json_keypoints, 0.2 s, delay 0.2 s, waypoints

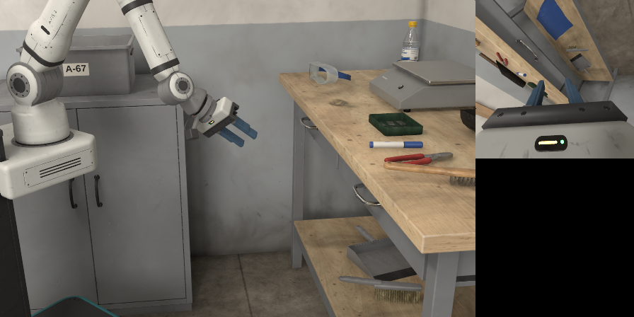R 319 -509 196, 64 -44 -63, 0 82 -58, 41. Camera -779 -1373 644, 73 59 -34, 63 -78 -1
{"arm": {"points": [242.1, -456.0, 271.3, 318.7, -534.2, 213.5, 318.7, -484.2, 178.2]}}

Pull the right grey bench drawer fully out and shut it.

{"arm": {"points": [264.1, -521.3, 202.6, 342.2, -603.8, 155.6, 335.4, -570.0, 115.0]}}
